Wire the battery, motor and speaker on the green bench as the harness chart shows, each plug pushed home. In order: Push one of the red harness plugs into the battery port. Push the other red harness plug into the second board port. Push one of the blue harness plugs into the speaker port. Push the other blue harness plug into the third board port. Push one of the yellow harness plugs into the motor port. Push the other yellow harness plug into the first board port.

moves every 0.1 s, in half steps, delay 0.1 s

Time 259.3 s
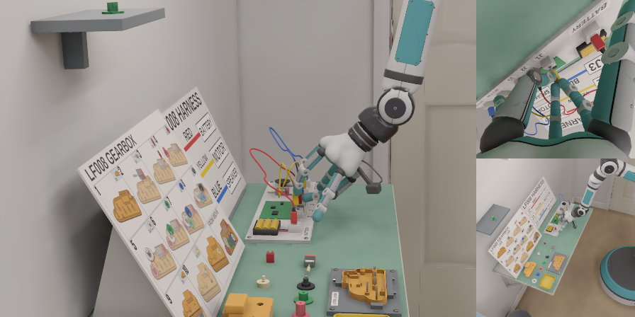C514 R529616634429569511432428511007t500489647i612464631m508509647r492509647l394465635e608476632

R504504501500500498500i502499498
R507506503499500496500m495498497r505495496
R511510502498500492500
R511512502498500490500i500500499m494497497
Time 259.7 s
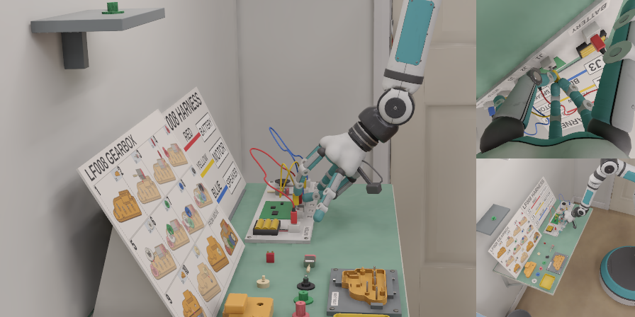C514 R530616634430570510431429511008t500489647i613463629m508510647r493510647l394465635e608476633

R511516502500500492500r505494496
R509520502500500492500m493496497r505492495
R507524503i503499497m493495496
R507528504i504499496m492493495r506489494
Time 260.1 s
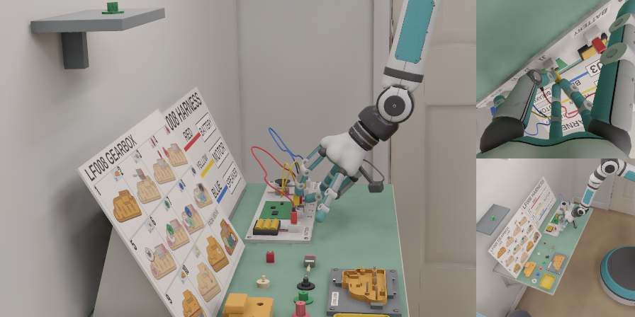C514 R531616633431572510429430511013t500489647i609465632m508513648r492514648l394465635e608476632

R507530504i504499496m492491495r506487494
Ri504499496m492489494r506485493
Rm492487493r507483492
Rm492485493r507481491
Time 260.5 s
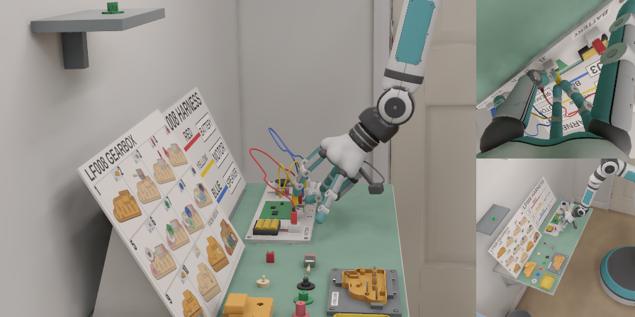C514 R531617633431571510430430511016t500489647i610464631m508516649r492517649l394465635e607476632

Rm491484492r507480490
R509528504497500488500m491483491r507479489
R513528503498500484500m491483490r508478488
R515530503498500482500m491482490r508477488
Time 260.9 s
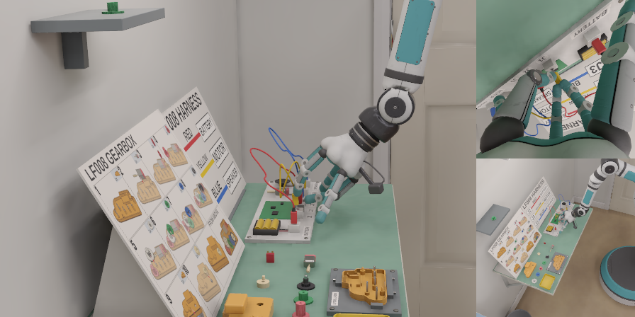C514 R531616633431572510429430511014t500489647i611464631m508514649r492515649l394465635e608476633

R515534503498500482500m490482489r508477487
Rm488484489r507477488
Rm487488490r504481490
R489484498501500504500m497502500r500500501
